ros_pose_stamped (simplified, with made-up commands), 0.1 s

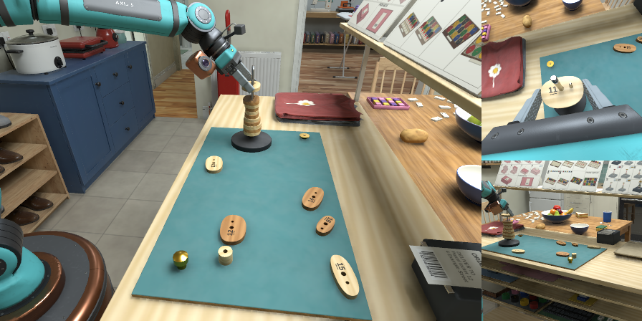R 792 279 209, 67 -11 -73, -16 -99 0, 77. Camera 717 -580 461, 5 85 -52, 100 -5 0
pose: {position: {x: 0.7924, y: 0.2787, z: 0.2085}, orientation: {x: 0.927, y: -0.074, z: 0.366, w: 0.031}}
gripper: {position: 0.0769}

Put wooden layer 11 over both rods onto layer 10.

pose: {position: {x: 0.7925, y: 0.2784, z: 0.1840}, orientation: {x: 0.928, y: -0.074, z: 0.364, w: 0.031}}
gripper: {position: 0.0669}
